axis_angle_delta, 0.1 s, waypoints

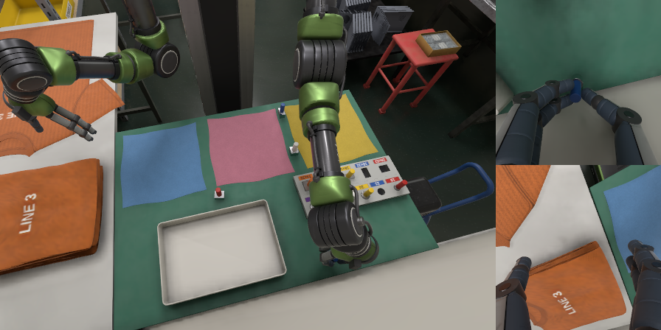R 258 -498 148, 0 0 -100, 34 94 0, 126, tips 0 -75 146, 12 74 147, -12 74 147. L 736 134 51, 9 -3 -100, 38 93 1, 8, tips 0 12 146, 12 -14 146, -12 -12 147. Base. Camera 758 -100 707, -45 11 -89, 23 97 0

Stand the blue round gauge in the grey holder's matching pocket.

right position: 0.0 0.1 0.1; rotation: -0.42 -0.35 -0.84 0.2
left position: 0.0 0.0 0.0; rotation: 0.08 0.44 -0.90 0.4; gripper: 0.2; thumb: 0.0 -0.4 0.0; index: 0.0 0.3 0.0; middle: 0.0 0.4 0.0
base: 0.0 0.0 0.0
